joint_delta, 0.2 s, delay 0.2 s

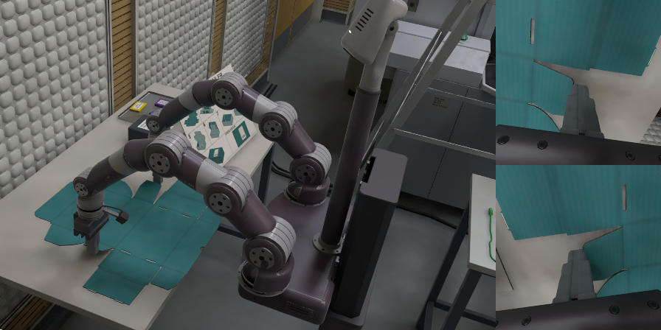R joints -1 47 11 76 -1 46 1, 549 -185 52, 0 -1 -100, 0 100 -1, 0. L joints 0 46 13 74 -1 46 2, 551 188 51, 0 1 -100, -1 100 1, 0. Torso joints 712. Base. Camera -132 1134 1125, 23 -80 -55, -93 -35 11

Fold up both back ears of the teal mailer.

R515502502498507498480500 L516502502499507499480500 B500500500
